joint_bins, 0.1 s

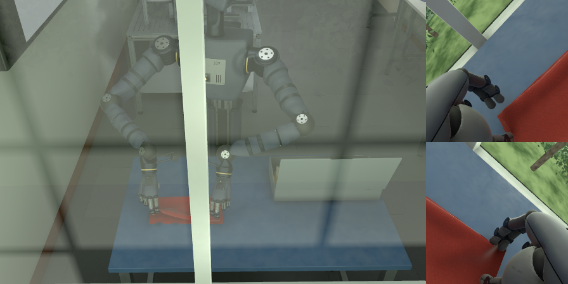R joints 58 33 -82 88 36 -52 49, 597 -97 53, 0 0 -100, 95 32 0, 41, tips 15 19 124, 24 75 126, 7 75 126, -10 40 66, -21 39 60. L joints 65 39 -97 101 26 -65 86, 548 144 50, 0 0 -100, -100 -7 0, 41, tips 15 -19 124, 24 -75 125, 6 -75 125, -10 -41 66, -21 -39 60. Torso joints 762. Base. Camera 1681 477 1272, -76 -23 -60, -28 96 -2

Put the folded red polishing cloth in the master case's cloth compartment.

131 131 128 133 133 128 121 132 128 124 128 128 132 128 128 132 128 128 128 128 128 128 128 132 129 127 131 132 130 123 135 128 133 128 128 123 128 128 124 128 128 128 128 128 128 128 127 128 128 128
